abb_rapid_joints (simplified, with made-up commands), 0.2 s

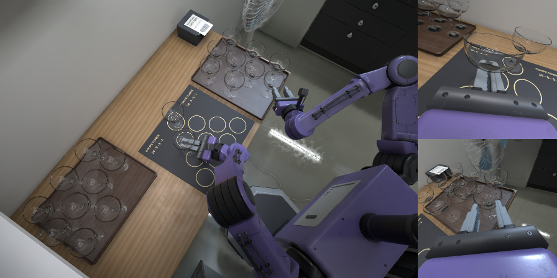R joints 116 43 60 132 -6 130 75, 506 -226 134, 75 -51 -43, -57 -82 0, 36. L joints 124 2 29 110 23 95 121, 585 189 51, 80 51 -31, 54 -84 0, 10. Torso joints 699. Base. Camera 353 324 910, 21 -24 -95, -63 -77 6
T_ROB_R: MoveAbsJ [115.9,43.2,59.5,132.0,-6.4,129.9,74.6], v10, fine, tool0;
T_ROB_R: g_MoveTo 36.1;
T_ROB_L: MoveAbsJ [124.0,2.5,29.1,109.7,23.0,94.9,120.7], v10, fine, tool0;
T_ROB_L: g_MoveTo 10.0;
Set_torso [698.8];
Set_base [0.0,0.0,0.0];

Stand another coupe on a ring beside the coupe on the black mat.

T_ROB_R: MoveAbsJ [115.8,43.1,59.6,131.8,-6.3,129.8,74.5], v10, fine, tool0;
T_ROB_L: MoveAbsJ [123.9,5.2,31.0,110.4,25.2,92.3,119.2], v60, fine, tool0;
T_ROB_L: g_MoveTo 8.8;
